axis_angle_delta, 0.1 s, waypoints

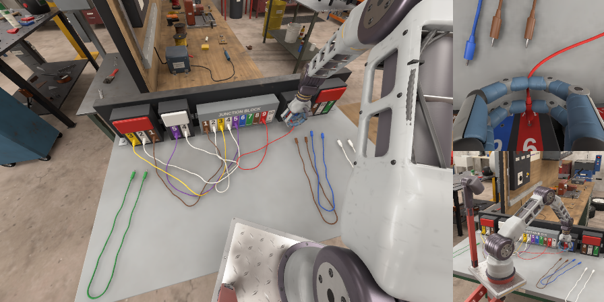R 873 44 35, -4 -2 -100, -46 89 0, 0, tips 19 -6 131, 18 6 131, -18 11 129, -18 -10 129. Base. Head 16 55. Camera 243 210 594, 55 16 -82, 28 -96 0

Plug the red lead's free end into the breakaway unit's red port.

position: 0.5 0.2 0.0; rotation: 0.36 -0.92 0.14 0.1; gripper: 0.0; thumb: 0.0 1.9 -1.5; index: 0.0 -2.8 -2.4; middle: 0.0 -2.6 -1.9; ring: 0.0 2.6 -2.0
base: 0.0 0.0 0.0
head: -0.2 -0.1
